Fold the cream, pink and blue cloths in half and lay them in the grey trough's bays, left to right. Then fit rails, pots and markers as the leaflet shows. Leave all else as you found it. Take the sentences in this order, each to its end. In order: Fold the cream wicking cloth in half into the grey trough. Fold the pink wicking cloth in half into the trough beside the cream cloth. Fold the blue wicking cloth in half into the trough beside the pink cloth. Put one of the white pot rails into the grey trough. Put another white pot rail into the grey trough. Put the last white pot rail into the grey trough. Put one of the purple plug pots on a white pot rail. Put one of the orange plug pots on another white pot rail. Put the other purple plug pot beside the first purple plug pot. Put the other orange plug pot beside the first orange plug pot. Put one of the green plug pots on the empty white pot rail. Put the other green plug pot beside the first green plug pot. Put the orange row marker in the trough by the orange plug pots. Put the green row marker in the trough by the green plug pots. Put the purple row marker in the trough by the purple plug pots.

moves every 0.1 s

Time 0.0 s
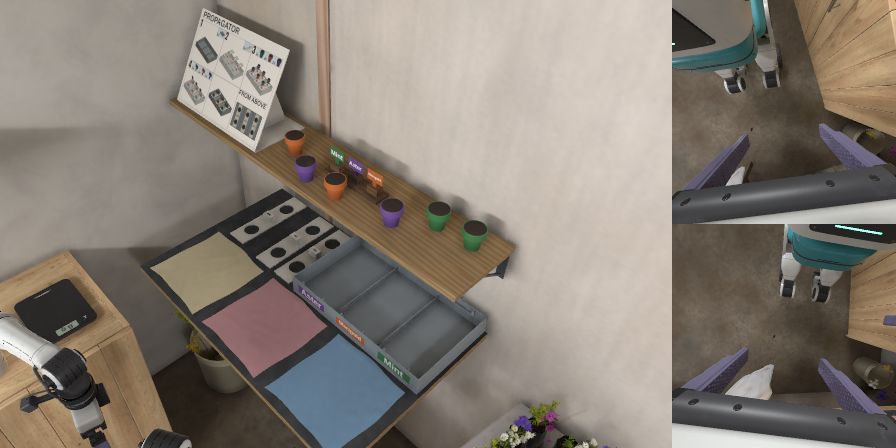C542 R435771349500600500447500585128e413720279 L373793401500600501447500585128e308738437

hold
B502500504
B509500513
B517500525
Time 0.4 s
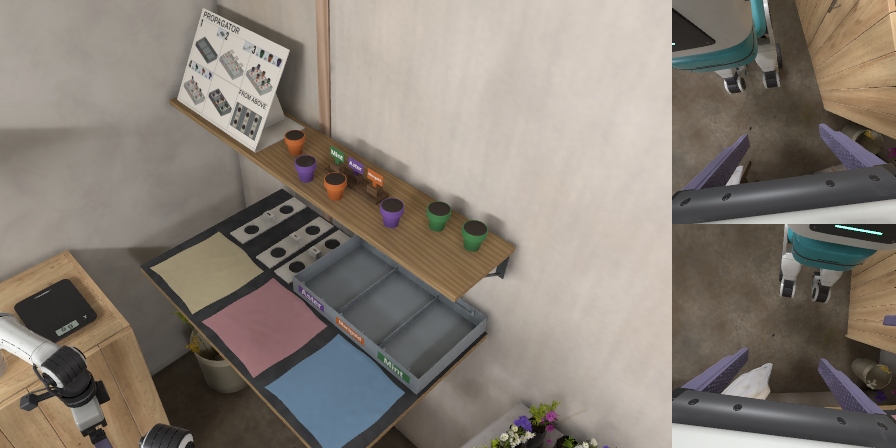C542 R436771353500600500445500583128e415720281 L372792403500600501445500584128e307738438

R501501502 B526501538
B533502549
L499500501 B539502559
B543502566
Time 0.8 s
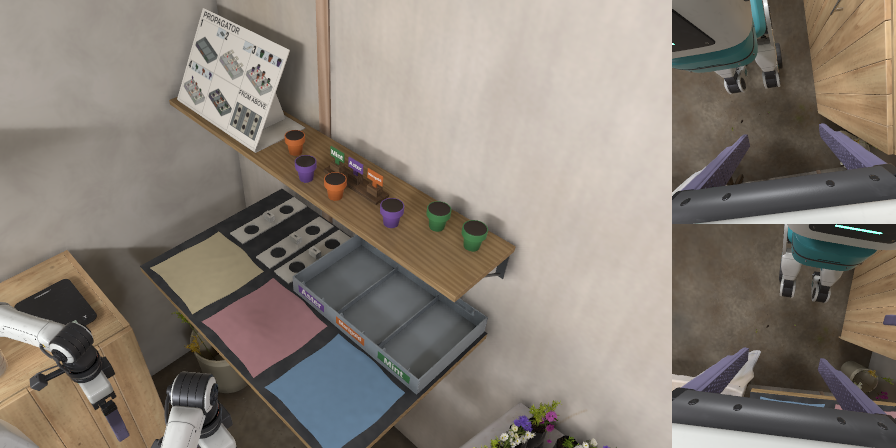C542 R441771379500600500432500574128e430720302 L370792418500600501433500574128e301738441

R500500501 B547503571
B549504574
L500501501 B549504575
B548503573
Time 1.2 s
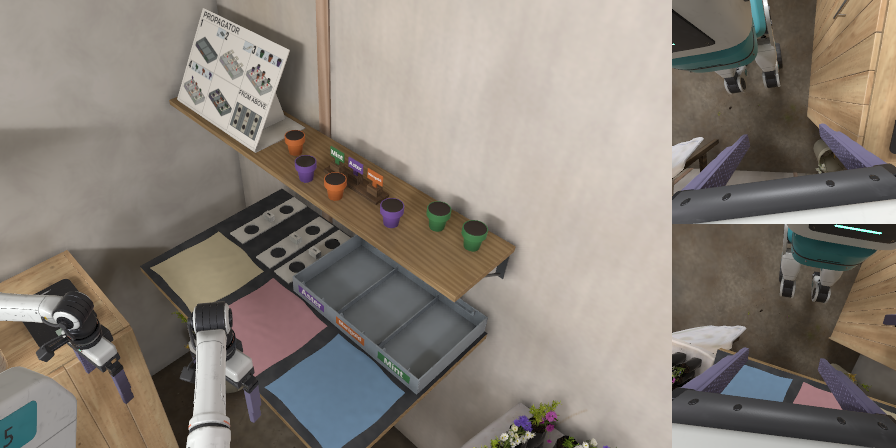C542 R442771416500600499417500556128e448720339 L364793438500600501418500557128e291738445

B546503569
B542502563
B536502555
B529502545
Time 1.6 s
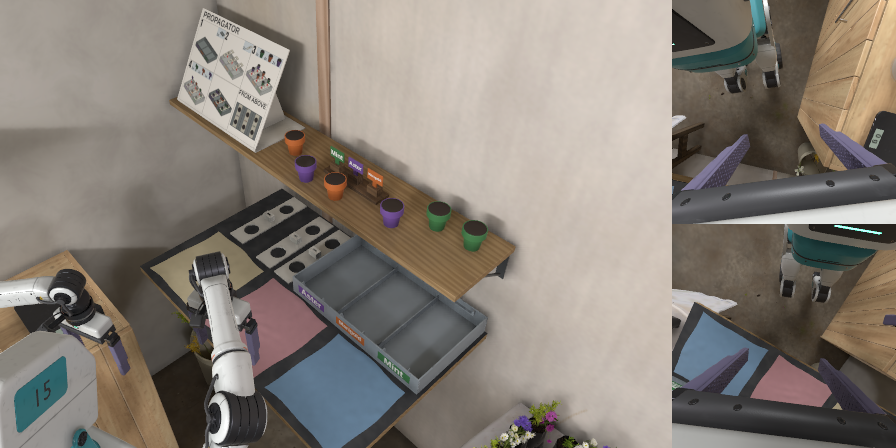C542 R436771446500600499408500540128e456720373 L355793453500600500409500540128e282738447

B522501534
B514500522
R501500498 B507500509
L501499499 B507500496
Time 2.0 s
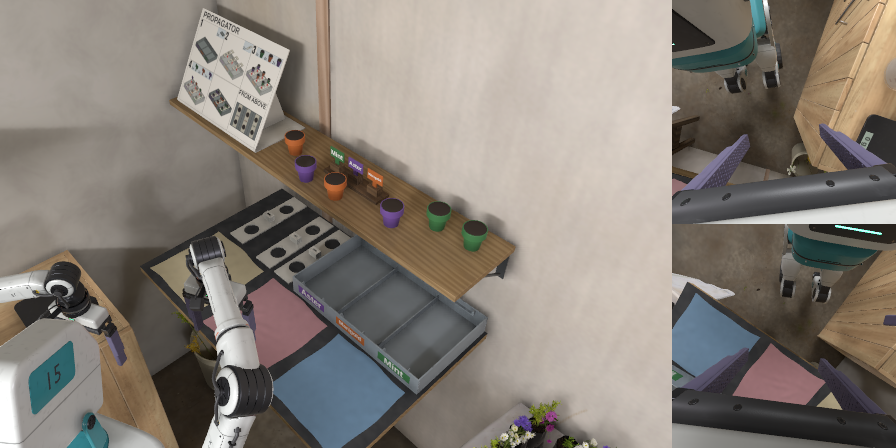C542 R433771455500600499406500535128e458720386 L352793457500600500406500535128e278738447

R501499499 B516499484
B530499473
B542499463
L501501502 B552498455
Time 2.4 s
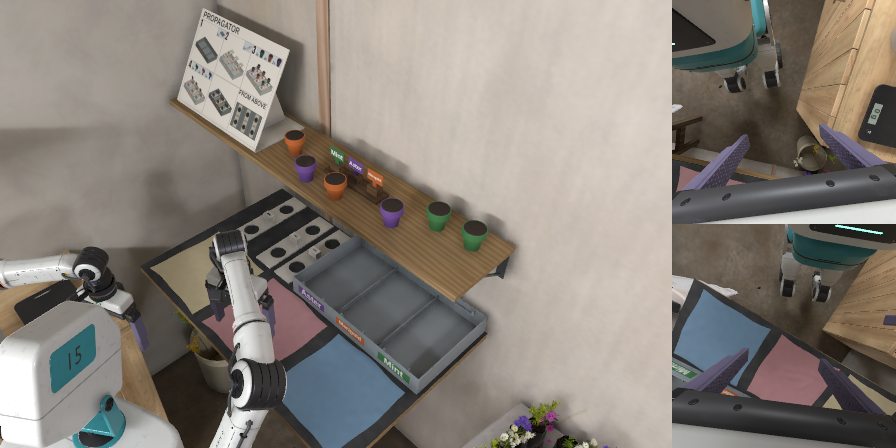C542 R447771461500600500410500544128e464720389 L366792472500600501410500544128e290738464

R501501500 B558497450
B561497446
B562497445
R500499499 B560497447
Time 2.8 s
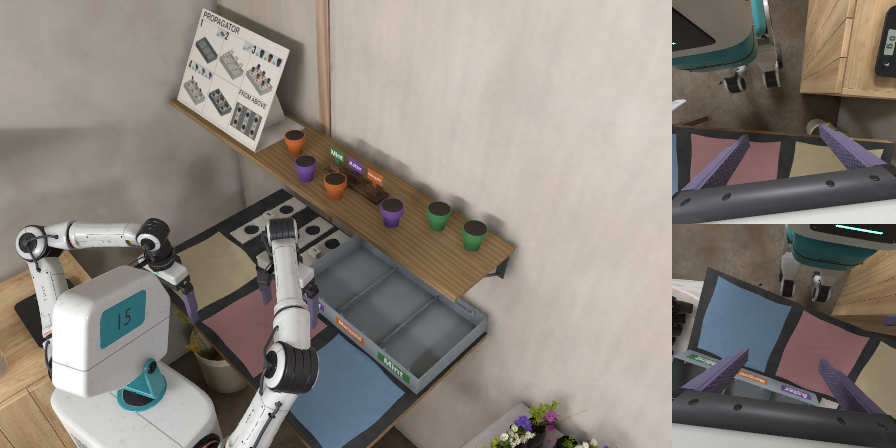C542 R473771471500600500418500558128e478720397 L396793495500600501419500558128e318738500

B554498452
B546498458
B536498467
R499500500 B524499478
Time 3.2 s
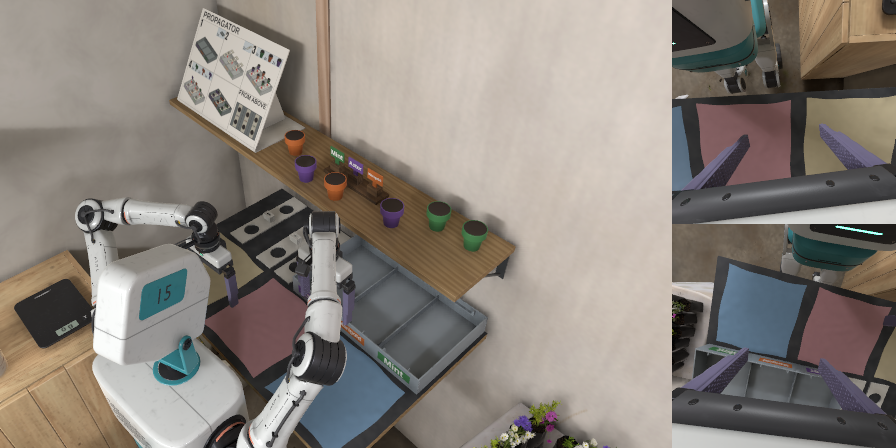C542 R494771475500600500426500567128e490720402 L419793508500600500426499567128e345738524

B511500490
R497499500
hold
hold
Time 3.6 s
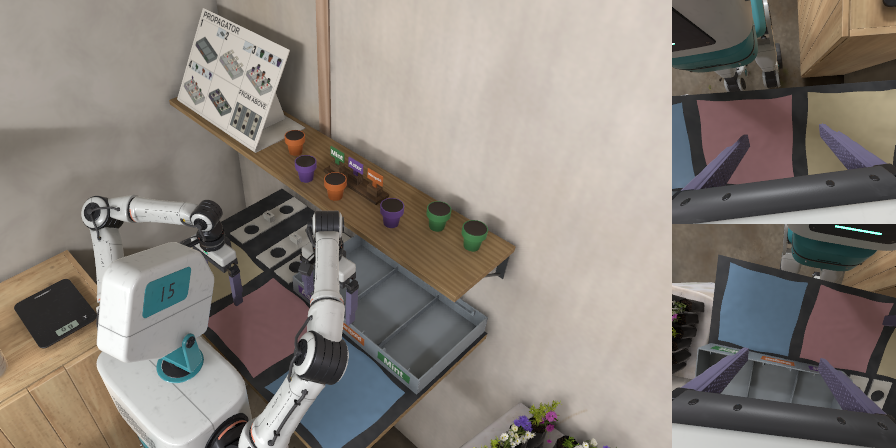C542 R494771476500600500426500568128e492720402 L420792509500600501427500568128e349738527

hold
R501500500
L499500500
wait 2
R496501503500503501500 L498500504499492500500
R492503506499505501497e501502508 L495499508498485500497
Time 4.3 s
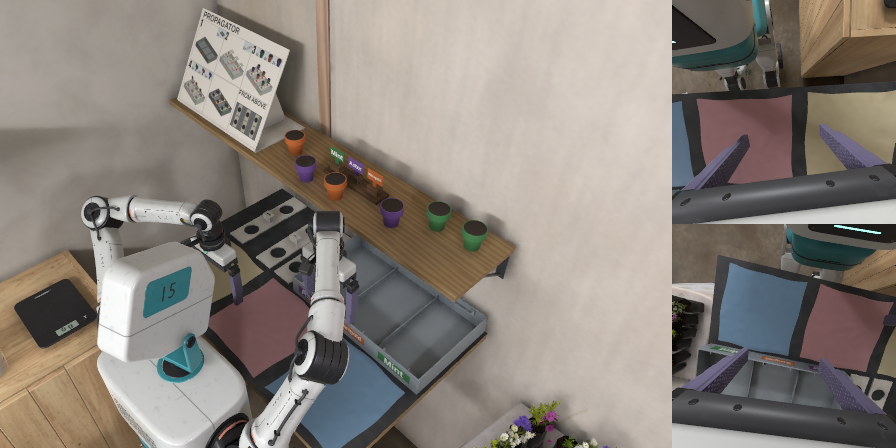C542 R494771476499600500428500569128e492720403 L420793510500600500424500564128e348739527

R491504507499506502500e500503510 L494499509498482500500
R491504507499506502495e498502509 L495499509498482500495
R491503507499506502500e496500509 L495499508497482500500
R490503507499506502500 L494499509497482500500
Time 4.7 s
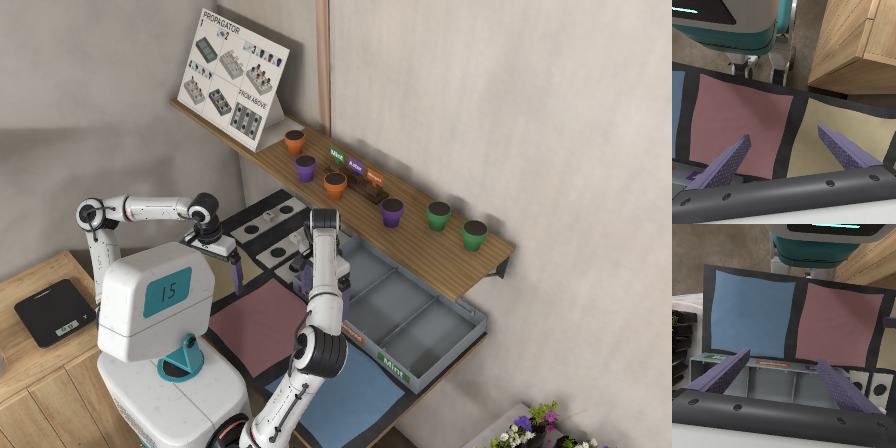C542 R490773479497600498434499575123e491721407 L418792514501600496409502541123e344740527

R491503507499506502500 L495499509498482500500
R491503507499506502496 L495499509498482500496
R491503507499506502500 L495499509498482500500e492502498
R491504507499506502500 L495499509498482500500e492501497
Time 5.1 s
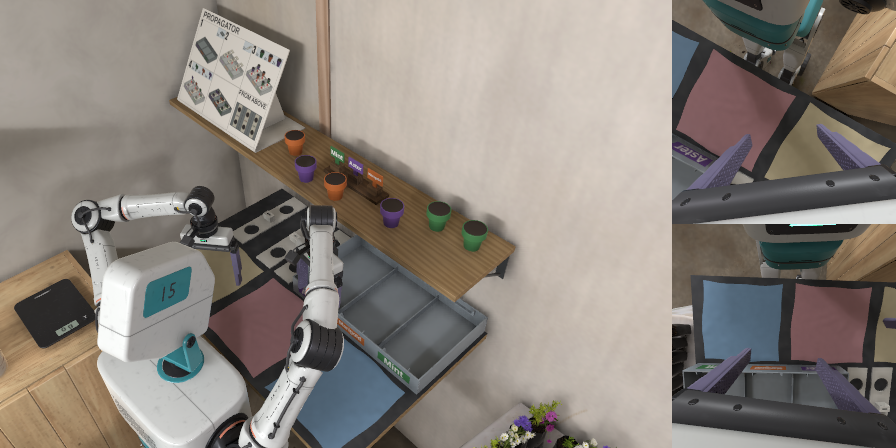C542 R486774482494600497442499581119e489721411 L415792518503600493401503514119e340742527

R491503506499506502500 L495499508498483500500
R491503507499506501497 L495499509498483500497
R491503507499506501500 L495499510498482500500
R491503507499506502500 L495499509497482500500
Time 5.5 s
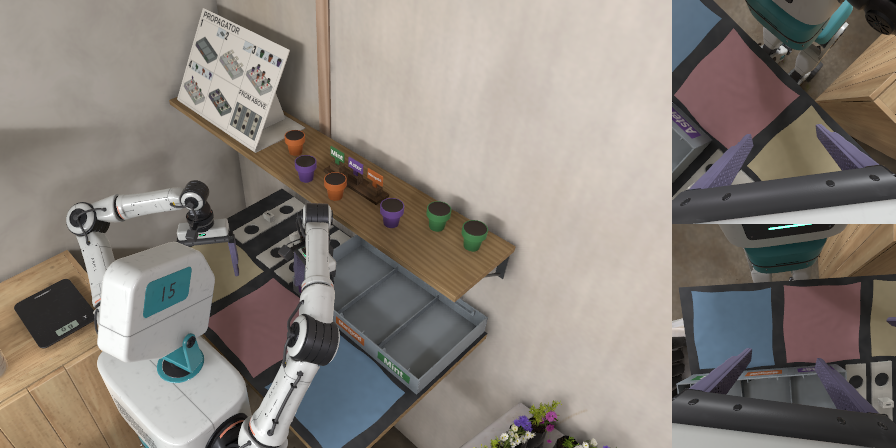C542 R482776485491600496450499586116e487722414 L413791522505599491401504487116e337744527

R492504507499506502500 L495499508497482500500e495510504
R491504507499505502496 L495500509498482501496e495512506
R491503507499505502500 L495500510498482501500
R491503507499506502500 L495499509498483500500
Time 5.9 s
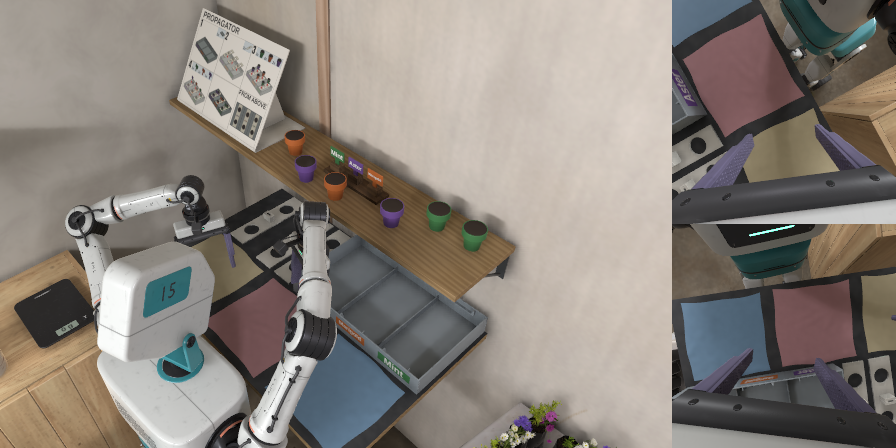C542 R478777488488599495457500590112e486723418 L411791526507599489409502459112e334748528

R491503507499506502500 L495499509498483500500
R491503507499506502497 L495499509498482500497
R491503507499506502500 L496499509498482500500
R491503507500506502500 L496499510498482500500e494509502
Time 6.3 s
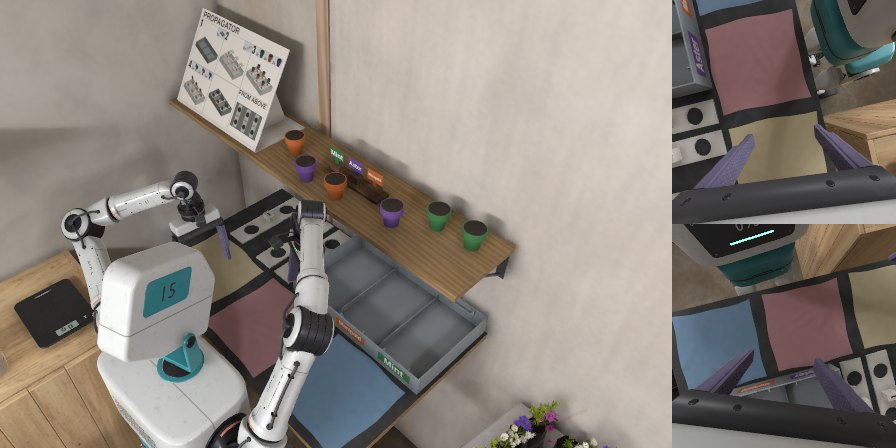C542 R474779491484599494466500594109e485724421 L409790529511599488423501436109e331750528

R490504507500507502500 L496500510499482499500e492512502
R489505508500507503495 L496501509500483497495e489511500
R488505508500507503500 L497502509500483497500e489511499
R488504508500507503500 L497502510500482497500e491514501
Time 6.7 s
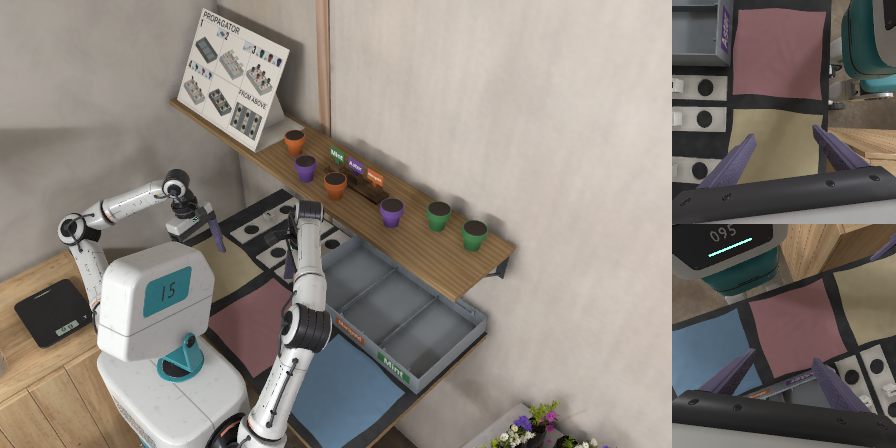C542 R469780495480598496476499597104e484724423 L407791534518598490443502418104e327755528

R488505509500507503500 L497502510500482497500
R488504509500507504495 L497501510500482496495
R488505508500507504500 L497501510500482496500
R488504508501507503500 L497501510500482497500
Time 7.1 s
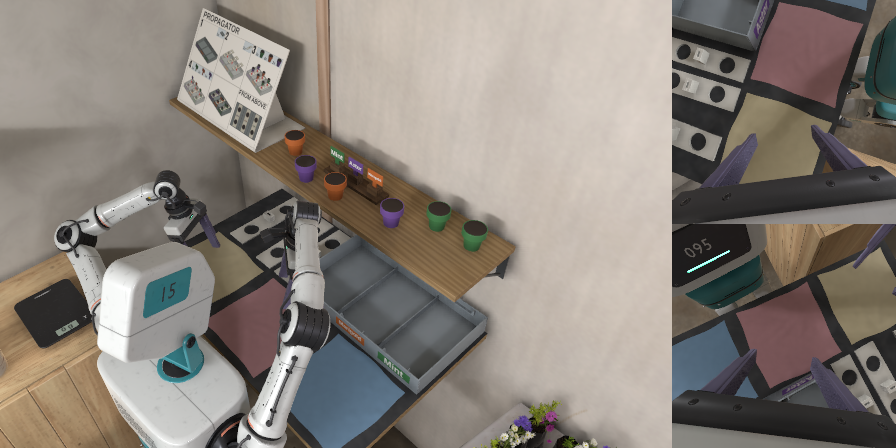C542 R464783498475597498487499599099e483725425 L405791538525597496469505405099e323761528

R487504508501507503500 L497502510500483497500
R488504509500507503496 L496502510500483497496
R488505509500507503500 L496502511500482497500e494514501
R488505509500507504500 L496502511500482497500
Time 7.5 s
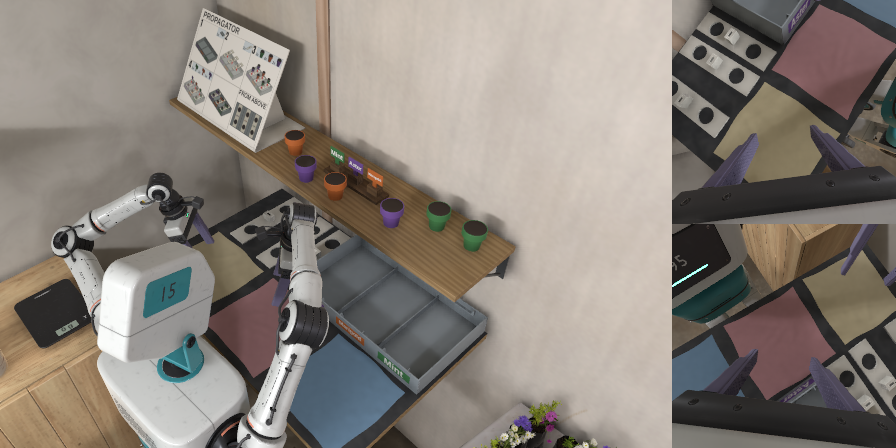C542 R458785502471596501498498600095e482726426 L404792543530595504496506400095e320766528

R488505508500507504500 L496502510500482497500
R488504508500507503495 L497501510500482497495
R488504509501507503500 L496501511500482497500
R488505509501507503500 L495501511500482496500
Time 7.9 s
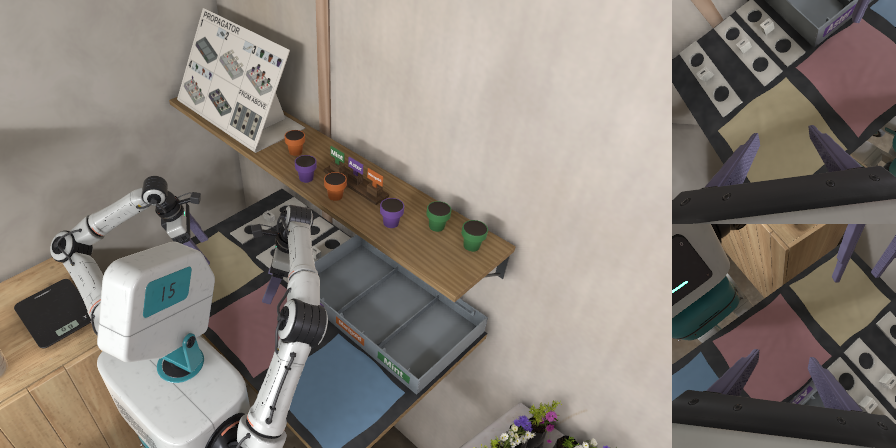C542 R453787506466594505509498600090e482726428 L402793548532594513524505403090e318769527

R489505508500507503500 L496502510500483496500
R488504509500507503496 L496502510500483497495
R488504509500508504500 L496501511500482497500
R488504508500507504497 L495501511500482497500
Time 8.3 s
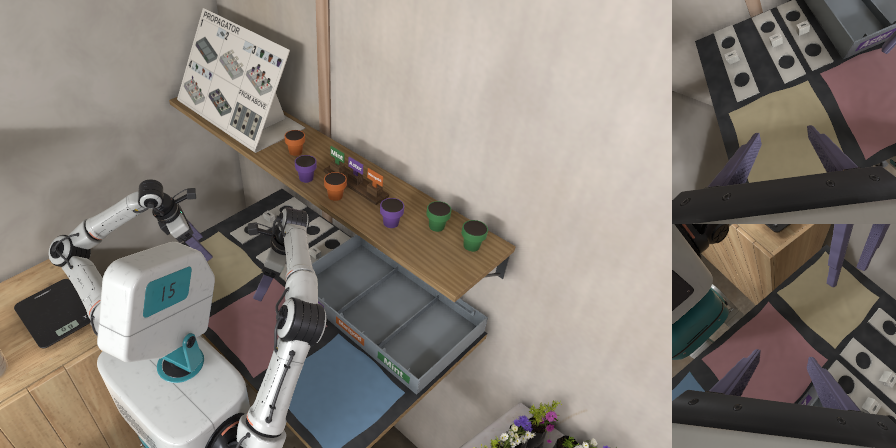C542 R447789510462592509521499598086e481727429 L400793552533592522549503413085e316772526

R489504509500507503500 L495502510500482497500
R489504509500507503500 L495502510500483497500
R493503505 L497501506500490498500
L499500502500497500497
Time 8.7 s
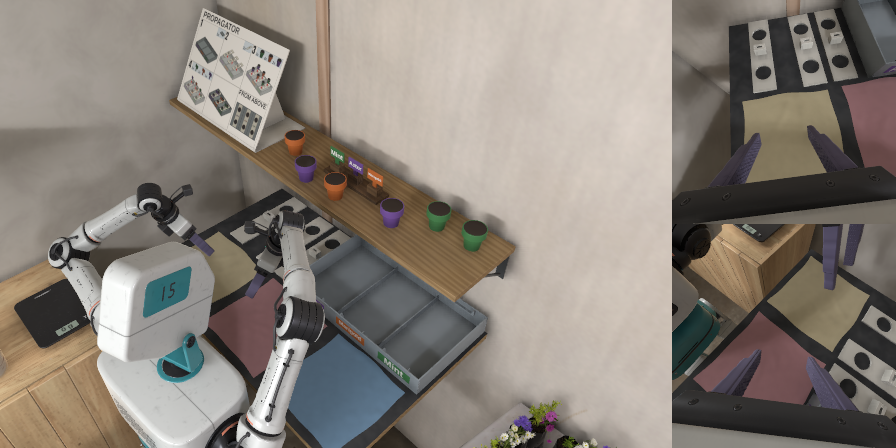C542 R443790513460591512529500596083e480728430 L398794556531591529568500427085e315774526

L500500500500500500497
L500500500500500500497
L500500500500500500497
hold
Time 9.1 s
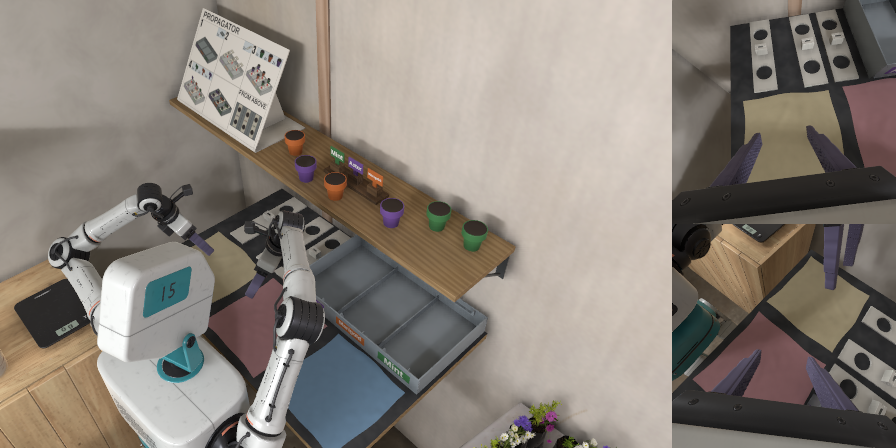C542 R443790513459591512529500596083e480727430 L398794556531591529568500427082e315774526

hold
R495502504501503501497 L497502503501493500500
R490505509501506501500 L495504507502485500497
R487506510501507501500 L494504508502482500500
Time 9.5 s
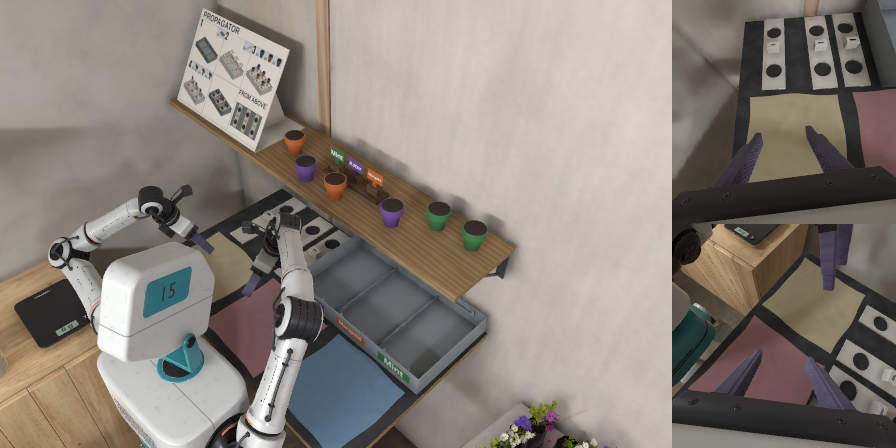C542 R440792515459590515535500594080e479727430 L397795558527590535578501438079e315774526

R487506510502507502497 L494504508502481501500
R488505510502506502500 L493504508503481501500
R489505511501506502500 L493505508503482500496
R488506511501506502500 L493505508502482500500
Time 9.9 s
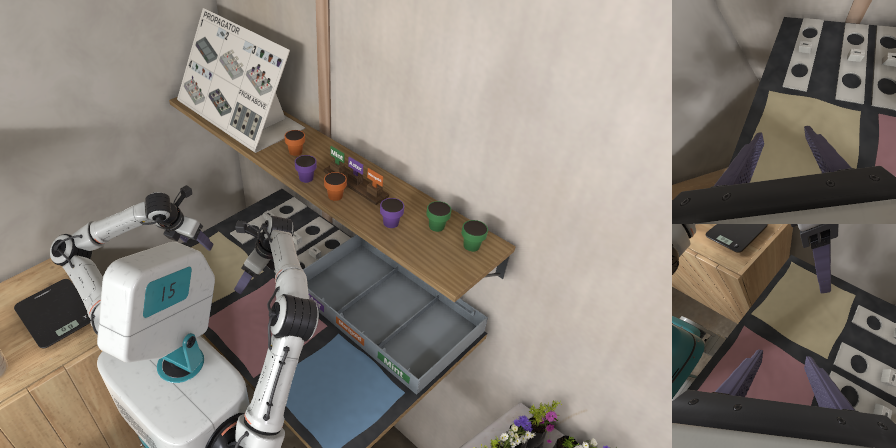C542 R435794520459589521543499590077e477727432 L394797562515588544593503462075e317772527

R487506510502507502496e498501503 L493504508502482500500
R488505509502507502500 L493504507502482500500
R488505510501506502500 L493504507502482500496
R488506510501506502500 L493504507502482500500
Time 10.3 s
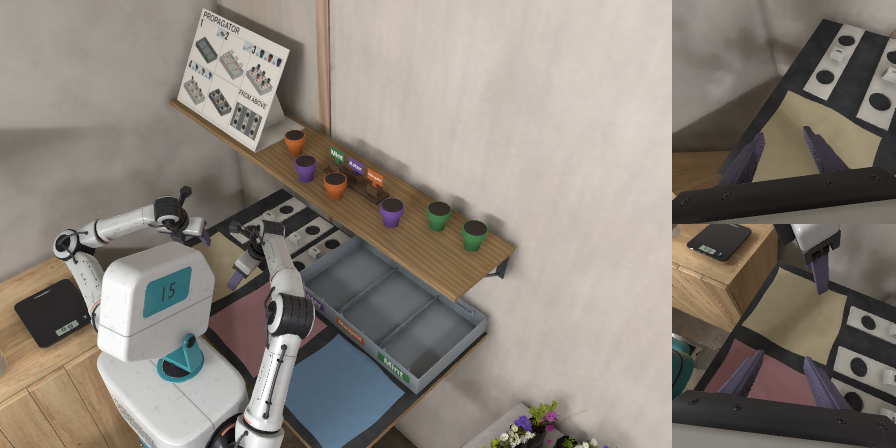C542 R429797524458587526552499585073e475728433 L391799565502587549599503489071e319769529

R488506510502507502495 L493504507503482500500
R488505510502507502500 L493504506503482501500
R488505510501506502500 L493504506502482500495
R488506510501506502500 L493504506502482500500e509489502
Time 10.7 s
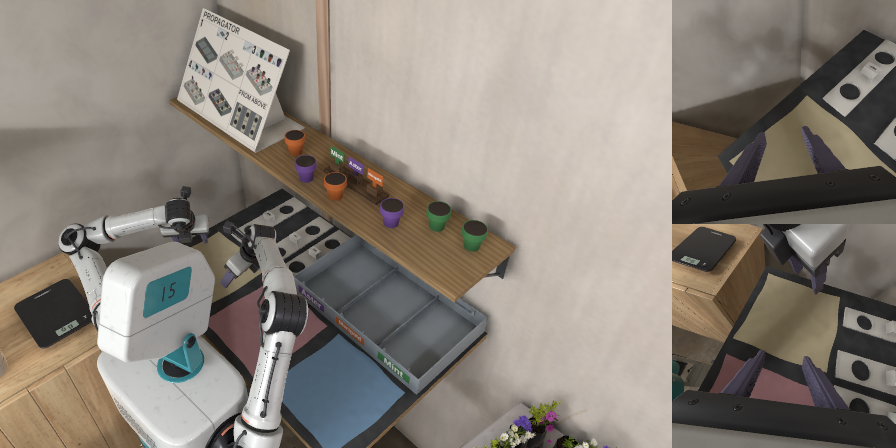C542 R424799528459585532561499580068e472728435 L388801568488585551598503517066e323766530

R488506511502506502496e497503505 L493504506502482500500
R488505510502506501500e497503505 L493503506503482500500
R489505509501506501500e497504505 L493504505502483500500
R493503505500504501500e506507505 L496502503501490500500
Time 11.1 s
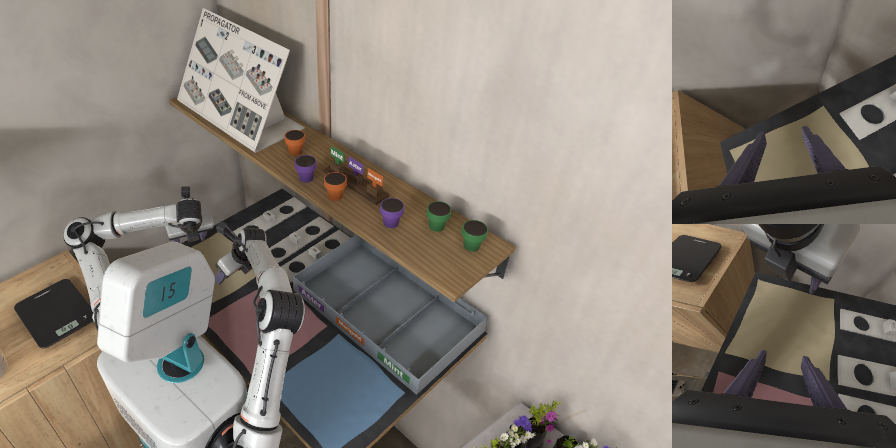C542 R419802532461584537567499574064e470730437 L385802570475584549591502542066e328762532

R498501502e517510505
Re521513505 L500500500
Re520515505 L500501500500500500500
Re519516506
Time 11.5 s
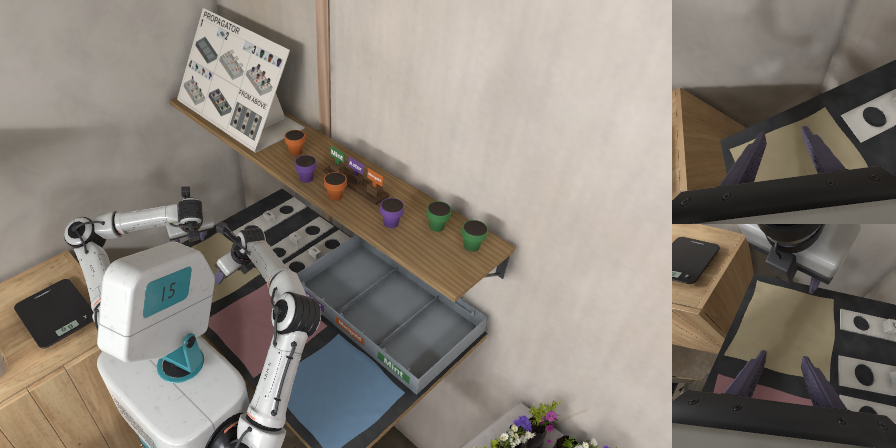C542 R419802533460584537568499574064e478735440 L385802570475584549590502543066e328762532

Re518517506
R500500500e517519507
Re516521508
R499500500500500500497e515522508 L499499500500499500496
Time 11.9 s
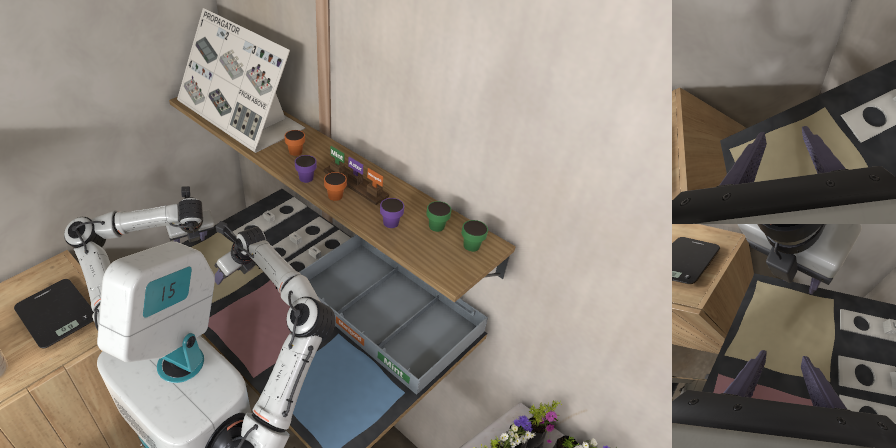C542 R419802533460584537568499574064e485743443 L385802570475584549590502543066e328762532

R496502504501502501500e508518508 L497501502501494500500
R492505508501505502500e498509507 L495503504502486501494
R488506510501506502500e492502505 L493504505502482501500
R488505510501506501500 L493504505502482500500e511492502
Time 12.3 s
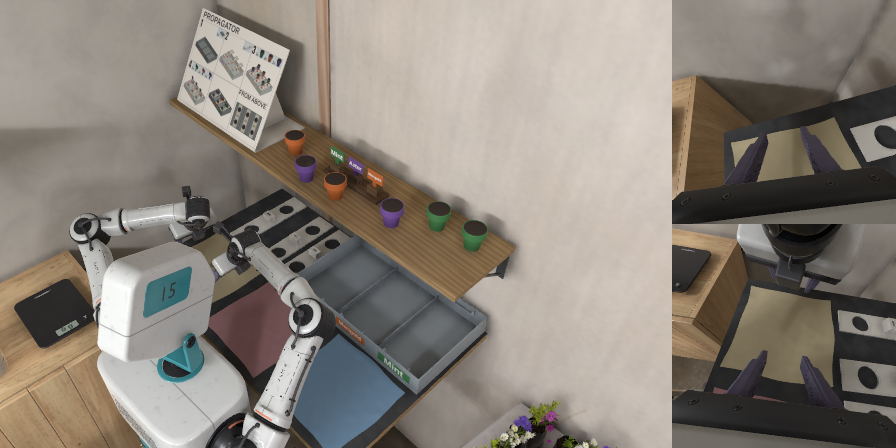C542 R416803535461583541572500569061e485748446 L383803571466583545581502558060e332760533

R492503506501504501500 L495503503502488500500e506493500
R497501502
hold
hold
hold
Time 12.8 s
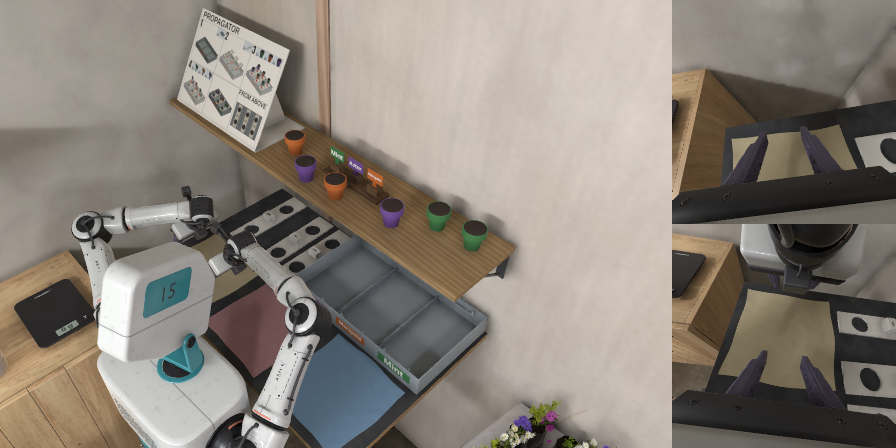C542 R413804537462582543574500567061e483748447 L381804572461582543575501566060e334758533

hold
R500510500 L500509500
R500519500 L500519500500500499500
R500523500 L501523500
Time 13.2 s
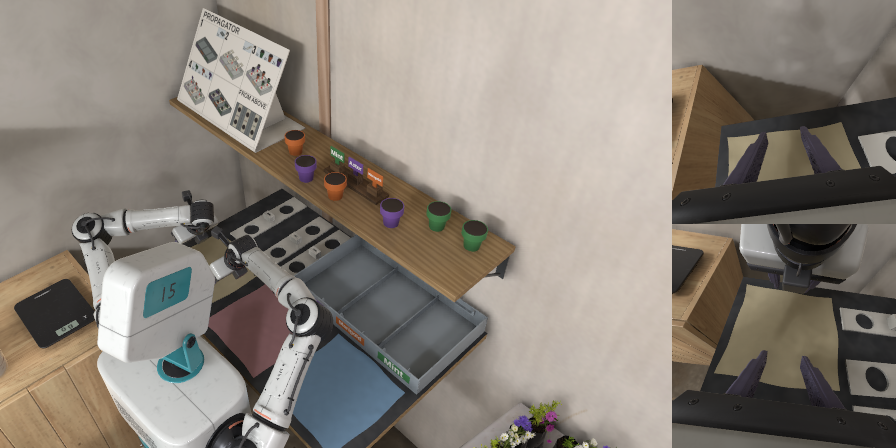C542 R413809537462582543574500567061e484749448 L382809572462582543575500566060e333760533

R500521500 L501521500
R500515500 L500516500
R500510499 L500510500
hold
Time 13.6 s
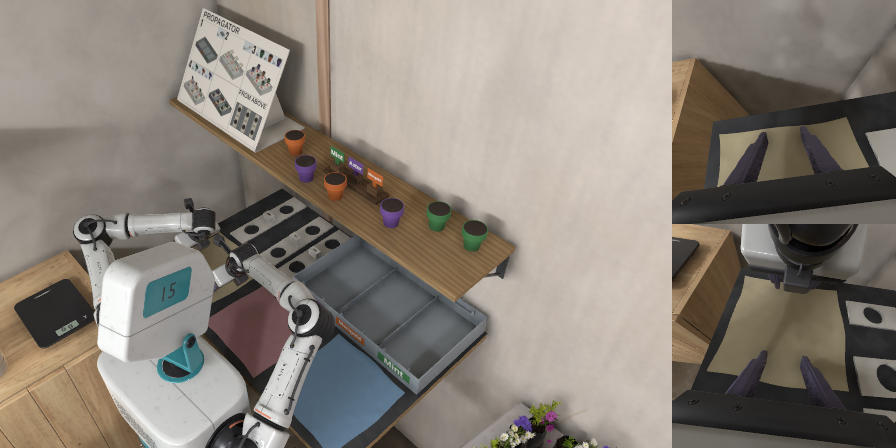C542 R413815537462582543574500567061e485752448 L382815572462582543575500566060e333762534

R500501500
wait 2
R500501500 L500501500
R500502500 L500502500
hold
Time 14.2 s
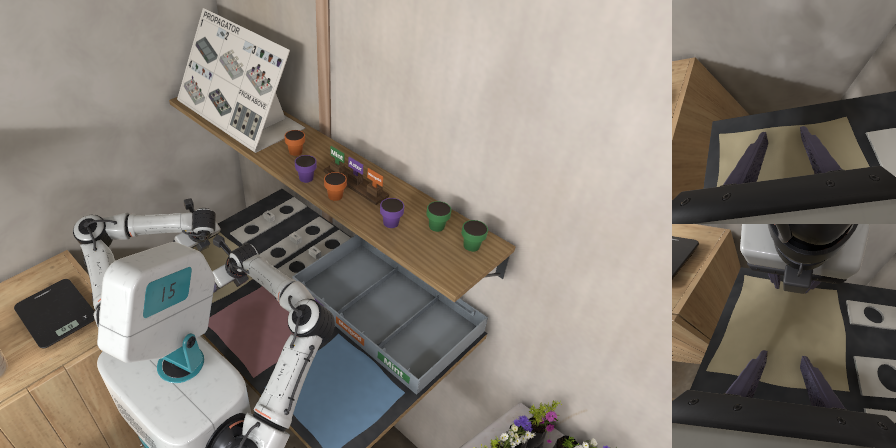C542 R413816537462582543574500567061e485752449 L382815572462582543575500566060e333762534

hold
hold
R500501500 L500503500
R500502500
R500502500500501500497 L500504500
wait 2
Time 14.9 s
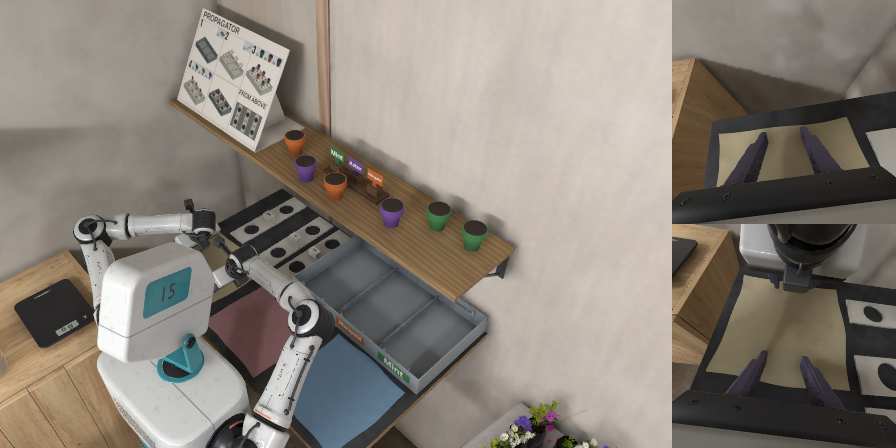C542 R413816537462582543575500566061e485752448 L382815572462582543575500566060e333762534

R500502501500500500496
hold
R501502501500500499503
hold
hold
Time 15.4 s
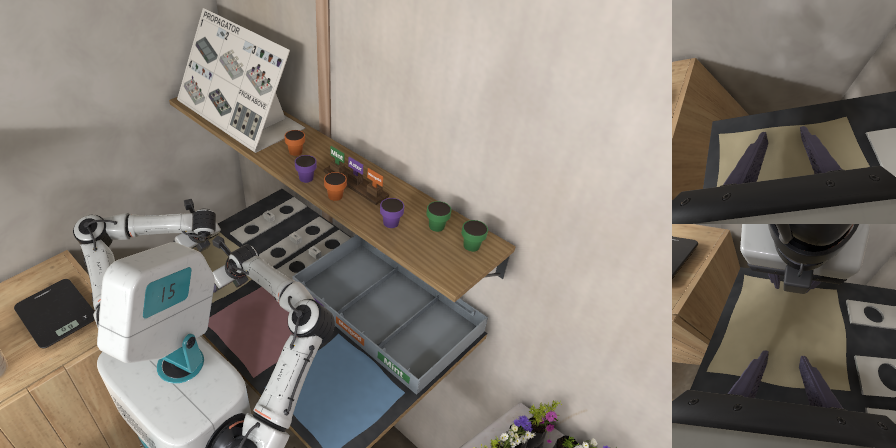C542 R413816537462582543575500566057e485752448 L382815572462582543575500566060e333762534

R501503501500500500496 L500504500499500500492
hold
hold
R500502500499500499492
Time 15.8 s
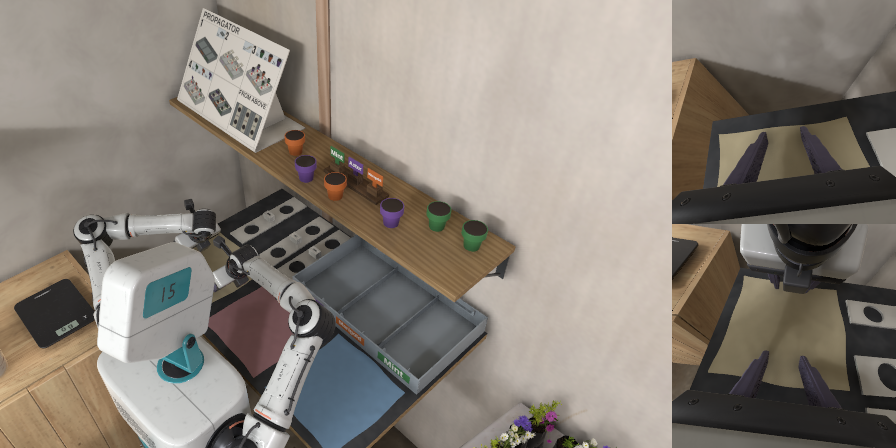C542 R413816537461581544575500566054e485752448 L382815572462582543575500566060e333762534

hold
hold
hold
hold
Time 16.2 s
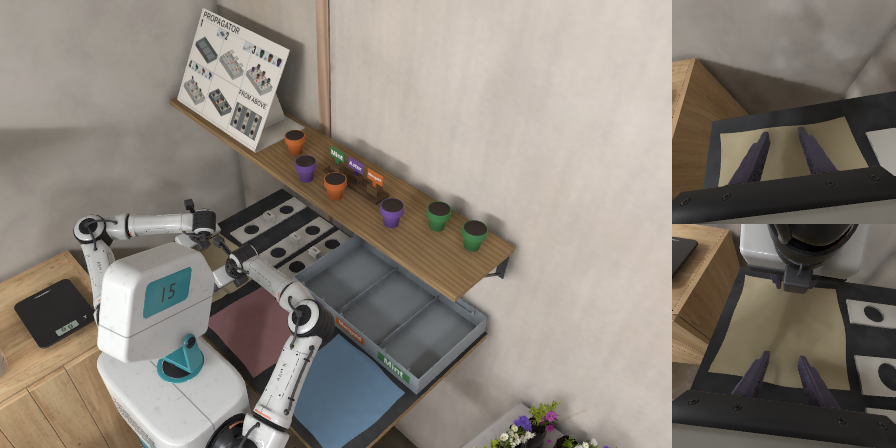C542 R413816537462582543575500566053e485752449 L382815572462582543575500566052e333762535

R500502501500500500493 L499504500499500500493
hold
hold
R500502501500500499493 L500504501499500500493
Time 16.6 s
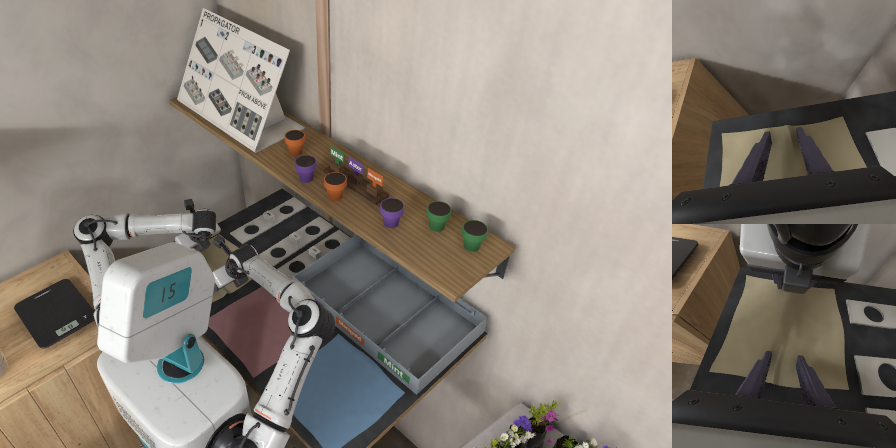C542 R413816537462582543575500566046e485752449 L382815572462582543575500566046e333762534

hold
hold
R500502500500500500494 L499504500500500499493
hold
